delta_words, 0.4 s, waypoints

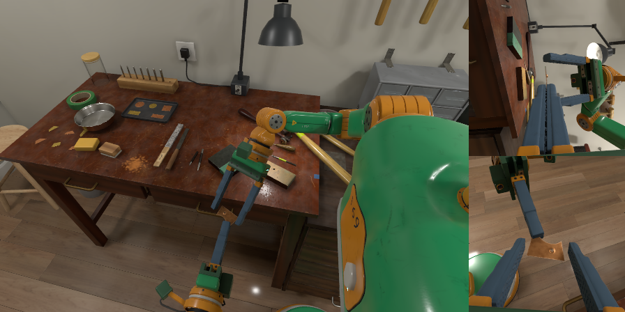R -26 518 316, -43 70 -57, -80 -1 60, 59. L -30 529 281, 22 1 97, 1 -100 1, 0. Camera 644, -2 73 69, 100 2 0

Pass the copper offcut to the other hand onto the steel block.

R right 0 tipaway 0 close 4 L right 0 open 1
